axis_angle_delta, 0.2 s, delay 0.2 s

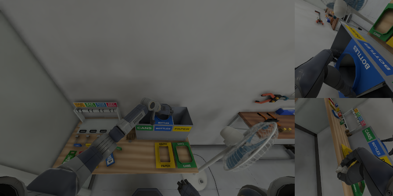R 190 -210 842, 44 0 -90, 55 79 27, 14, tips 16 27 125, 21 55 126, 4 57 126, -13 51 123, -28 51 109. L 590 -117 1053, 45 0 -89, 2 100 1, 96, tips 14 18 121, 20 -112 120, 3 -112 123, -13 -106 121, -28 -105 102. Base. Head 0 42. Camera 115 0 1649, 74 0 -67, 0 -100 0

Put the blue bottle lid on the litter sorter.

right position: 0.0 0.0 0.0; gripper: 0.0; thumb: 0.0 0.4 -0.1; index: 0.0 -0.2 -0.1; middle: 0.0 -0.1 0.0; ring: 0.0 -0.1 -0.1; little: 0.0 0.0 0.0
left position: 0.0 -0.1 0.6; rotation: 0.96 0.25 -0.15 0.3; thumb: 0.1 1.0 -0.7; index: 0.2 -1.3 -0.9; middle: 0.1 -0.9 -0.7; ring: 0.0 -1.6 -0.9; little: 0.0 -1.2 -0.9
base: 0.0 0.0 0.0
head: -0.1 -0.1
